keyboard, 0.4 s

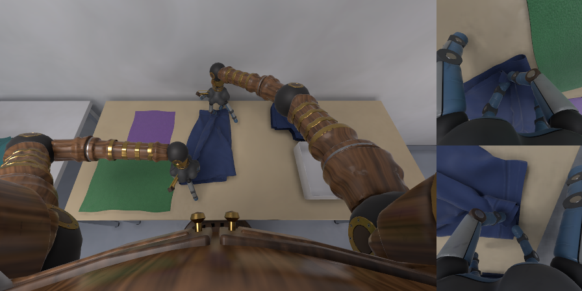R -1 864 702, 0 100 -1, 65 1 76, 27, tips 0 -24 179, 138 0 164, 0 22 178, -139 0 163. L -149 864 276, 0 100 0, -93 0 -36, 0, tips 0 8 176, 115 0 177, -1 -10 175, -116 0 177. Base. Camera 1705, 0 89 46, 100 0 0

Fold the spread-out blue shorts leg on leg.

R> a23 f3 z10 thumb 0 2 -1 index 2 0 -2 middle 0 -3 -1 ring -5 0 -4 L> a4 f3 s1
